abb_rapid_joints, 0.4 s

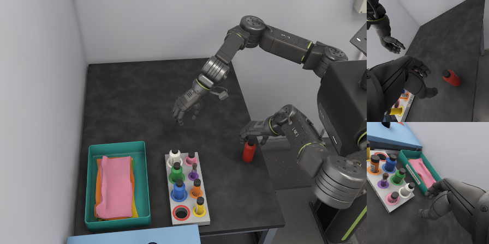R joints 100 36 -92 94 -107 64 -137, 599 -87 178, 1 0 -100, 94 35 1, 36, tips 12 15 104, 18 64 105, 3 64 105, -11 64 102, -24 66 92. L joints 119 33 -110 136 67 -55 74, 382 3 146, 0 0 -100, -77 64 0, 37, tips 12 -14 104, 18 -64 105, 3 -64 106, -11 -65 102, -23 -66 92. Torso joints 610. Base. Camera 739 782 1107, -10 -68 -73, -99 12 3
T_ROB_R: MoveAbsJ [99.8,35.9,-91.8,94.4,-106.6,64.5,-136.9], vmax, fine, tool0;
T_ROB_R: g_MoveTo 36.0;
T_ROB_R: Set_thumb [12.3,15.1,104.1];
T_ROB_R: Set_index [18.1,63.6,105.0];
T_ROB_R: Set_middle [2.8,63.8,105.5];
T_ROB_R: Set_ring [-11.0,64.3,101.8];
T_ROB_R: Set_little [-23.6,65.6,92.1];
T_ROB_L: MoveAbsJ [118.5,32.7,-109.9,135.7,66.6,-55.0,74.3], vmax, fine, tool0;
T_ROB_L: g_MoveTo 37.3;
T_ROB_L: Set_thumb [12.3,-14.1,104.0];
T_ROB_L: Set_index [17.6,-64.2,105.4];
T_ROB_L: Set_middle [3.4,-63.8,105.6];
T_ROB_L: Set_ring [-11.0,-64.8,102.2];
T_ROB_L: Set_little [-22.9,-66.2,91.8];
Set_torso [610.1];
Set_base [0.0,0.0,0.0];

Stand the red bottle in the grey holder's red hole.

T_ROB_R: MoveAbsJ [100.1,45.0,-91.2,100.2,-105.0,64.5,-140.3], vmax, fine, tool0;
T_ROB_R: g_MoveTo 36.1;
T_ROB_R: Set_thumb [12.2,14.9,104.1];
T_ROB_R: Set_middle [2.9,64.4,105.4];
T_ROB_R: Set_ring [-11.0,63.6,101.8];
T_ROB_R: Set_little [-23.5,65.6,91.9];
T_ROB_L: MoveAbsJ [114.8,24.4,-108.6,133.4,61.9,-57.5,81.6], vmax, fine, tool0;
T_ROB_L: g_MoveTo 37.7;
T_ROB_L: Set_thumb [12.4,-14.1,104.0];
T_ROB_L: Set_index [17.6,-63.9,105.4];
T_ROB_L: Set_middle [3.4,-63.7,105.7];
T_ROB_L: Set_little [-23.0,-65.5,91.7];
Set_base [-0.1,0.1,0.0];
